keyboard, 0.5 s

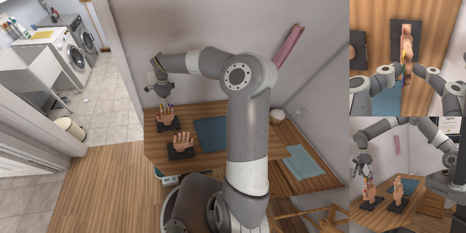R -67 611 553, -1 100 4, -20 -4 98, 16, tips 0 -21 175, 30 99 175, 0 19 178, -30 99 175. Base. Head 20 54. Camera 879, 0 81 59, 100 0 0

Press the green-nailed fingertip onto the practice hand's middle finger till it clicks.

> d11 r67 s25 z19 thumb 0 -11 2 index 0 20 -13 middle 0 12 0 ring 0 20 -13
